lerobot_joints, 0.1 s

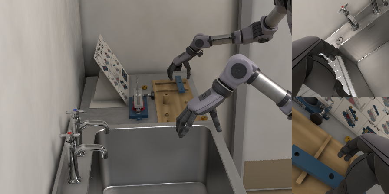R joints 1 49 77 58 -45 -14, 462 -603 66, 2 0 -100, 100 0 2, 75, tips 15 4 124, 25 92 125, 5 95 125, -11 40 66, -27 38 59. L joints 17 41 115 38 -89 16, 520 425 293, 0 0 -100, -100 0 0, 96, tips 15 12 123, 26 -105 124, 5 -106 125, -16 -106 122, -40 -102 103. Torso joints 588. Base. Camera 715 1608 923, -3 -92 -40, -100 4 -3
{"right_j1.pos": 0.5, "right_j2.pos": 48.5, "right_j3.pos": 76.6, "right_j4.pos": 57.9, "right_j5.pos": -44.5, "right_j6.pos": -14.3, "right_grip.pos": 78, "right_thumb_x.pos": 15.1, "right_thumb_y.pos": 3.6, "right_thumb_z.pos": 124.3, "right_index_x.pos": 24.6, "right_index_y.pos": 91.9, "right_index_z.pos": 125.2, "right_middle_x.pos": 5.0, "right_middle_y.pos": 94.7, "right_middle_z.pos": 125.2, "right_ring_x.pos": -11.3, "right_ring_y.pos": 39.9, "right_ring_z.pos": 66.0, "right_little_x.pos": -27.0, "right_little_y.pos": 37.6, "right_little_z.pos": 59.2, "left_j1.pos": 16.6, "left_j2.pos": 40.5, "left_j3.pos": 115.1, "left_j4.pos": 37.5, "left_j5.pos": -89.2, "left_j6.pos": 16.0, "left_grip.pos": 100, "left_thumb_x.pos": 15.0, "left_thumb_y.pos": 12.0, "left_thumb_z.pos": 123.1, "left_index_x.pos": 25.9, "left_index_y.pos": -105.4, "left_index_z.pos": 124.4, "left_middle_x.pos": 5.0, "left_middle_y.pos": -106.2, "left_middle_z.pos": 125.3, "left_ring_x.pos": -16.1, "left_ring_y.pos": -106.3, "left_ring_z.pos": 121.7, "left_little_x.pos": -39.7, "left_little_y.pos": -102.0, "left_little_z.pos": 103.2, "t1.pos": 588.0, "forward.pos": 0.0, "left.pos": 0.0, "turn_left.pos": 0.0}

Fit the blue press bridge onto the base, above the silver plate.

{"right_j1.pos": 1.8, "right_j2.pos": 46.8, "right_j3.pos": 74.0, "right_j4.pos": 57.7, "right_j5.pos": -44.1, "right_j6.pos": -16.7, "right_grip.pos": 58, "right_thumb_x.pos": 15.1, "right_thumb_y.pos": 14.6, "right_thumb_z.pos": 124.3, "right_index_x.pos": 23.6, "right_index_y.pos": 81.9, "right_index_z.pos": 125.2, "right_middle_x.pos": 5.0, "right_middle_y.pos": 83.7, "right_middle_z.pos": 125.1, "right_ring_x.pos": -11.5, "right_ring_y.pos": 39.9, "right_ring_z.pos": 65.4, "right_little_x.pos": -27.4, "right_little_y.pos": 37.7, "right_little_z.pos": 58.9, "left_j1.pos": 16.6, "left_j2.pos": 40.5, "left_j3.pos": 115.1, "left_j4.pos": 37.5, "left_j5.pos": -89.2, "left_j6.pos": 16.0, "left_grip.pos": 100, "left_thumb_x.pos": 15.0, "left_thumb_y.pos": 12.0, "left_thumb_z.pos": 123.1, "left_index_x.pos": 25.9, "left_index_y.pos": -105.4, "left_index_z.pos": 124.4, "left_middle_x.pos": 5.0, "left_middle_y.pos": -106.2, "left_middle_z.pos": 125.3, "left_ring_x.pos": -16.1, "left_ring_y.pos": -106.3, "left_ring_z.pos": 121.7, "left_little_x.pos": -39.7, "left_little_y.pos": -102.0, "left_little_z.pos": 103.2, "t1.pos": 588.0, "forward.pos": 0.0, "left.pos": 0.0, "turn_left.pos": 0.0}
